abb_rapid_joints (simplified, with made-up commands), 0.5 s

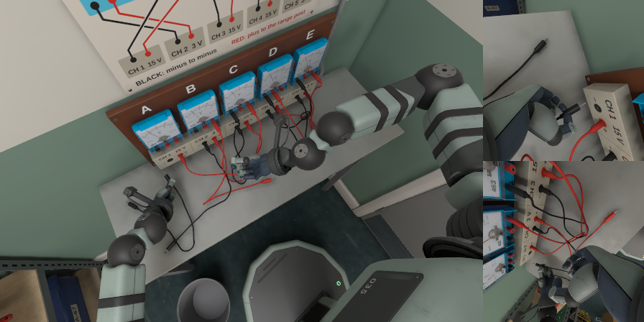R joints 77 50 89 127 34 31 94, 482 -36 175, 65 76 -5, 1 -7 -100, 11, tips 14 23 91, 14 56 91, 5 36 62, -8 34 55. L joints 52 39 118 88 46 25 36, 594 98 61, 48 -83 -30, -21 -44 87, 2, tips 15 -27 90, 16 -46 92, 6 -38 53, -8 -36 46. Torso joints 760. Base. Camera 290 88 762, 29 -24 -93, -66 -75 -1
T_ROB_R: MoveAbsJ [77.3,50.4,88.7,127.2,34.3,30.9,94.1], v10, fine, tool0;
T_ROB_R: g_MoveTo 11.3;
T_ROB_R: Set_thumb [14.4,22.5,90.6];
T_ROB_R: Set_index [14.3,56.5,91.5];
T_ROB_R: Set_middle [5.4,36.3,62.2];
T_ROB_R: Set_ring [-8.5,33.7,55.3];
T_ROB_L: MoveAbsJ [51.5,38.7,118.4,88.1,45.6,24.5,36.3], v10, fine, tool0;
T_ROB_L: g_MoveTo 1.8;
T_ROB_L: Set_thumb [14.6,-27.2,90.0];
T_ROB_L: Set_index [15.6,-45.6,91.7];
T_ROB_L: Set_middle [5.6,-37.6,52.6];
T_ROB_L: Set_ring [-8.4,-36.1,46.5];
Set_torso [760.2];
Set_base [0.0,0.0,0.0];

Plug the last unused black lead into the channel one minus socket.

T_ROB_R: MoveAbsJ [77.3,50.6,88.7,127.1,34.2,30.2,94.0], v10, fine, tool0;
T_ROB_R: g_MoveTo 11.4;
T_ROB_R: Set_thumb [13.8,22.8,90.6];
T_ROB_R: Set_index [14.4,57.1,91.4];
T_ROB_R: Set_middle [5.4,36.4,62.3];
T_ROB_R: Set_ring [-8.5,34.2,56.0];
T_ROB_L: MoveAbsJ [56.7,30.9,118.4,75.9,53.9,16.8,40.5], v100, fine, tool0;
T_ROB_L: g_MoveTo 0.0;
T_ROB_L: Set_thumb [15.7,-35.2,87.0];
T_ROB_L: Set_index [16.8,-37.6,87.8];
T_ROB_L: Set_middle [5.6,-37.6,52.5];
T_ROB_L: Set_ring [-8.4,-35.8,46.9];
